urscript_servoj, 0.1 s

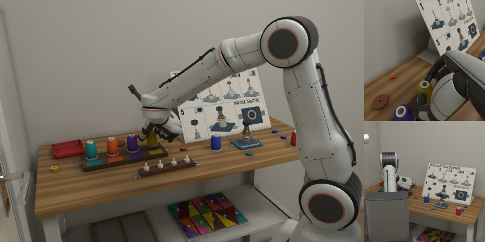R joints -6 14 110 -81 54 143, 717 -92 921, 63 -3 -77, -5 -100 -1, 17, tips 24 40 154, 24 92 156, 9 64 89, -15 61 80, -31 60 72. Torso joints 386. Base. Camera -62 684 1378, 59 -73 -34, -78 -62 -2
servoj([-0.1007, 0.2472, 1.9184, -1.4181, 0.9473, 2.4964])
rq_move(223)
set_thumb([0.024, 0.040, 0.154])
set_index([0.024, 0.092, 0.156])
set_middle([0.009, 0.064, 0.089])
set_ring([-0.015, 0.061, 0.080])
set_little([-0.031, 0.060, 0.072])
set_torso([0.386])
set_base([0.000, 0.000, 0.0000])

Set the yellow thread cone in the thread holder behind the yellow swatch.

servoj([-0.1001, 0.2602, 1.9270, -1.4335, 0.9366, 2.5268])
rq_move(252)
set_thumb([0.025, 0.049, 0.151])
set_index([0.026, 0.083, 0.153])
set_middle([0.009, 0.063, 0.090])
set_ring([-0.014, 0.060, 0.080])
set_little([-0.030, 0.059, 0.072])
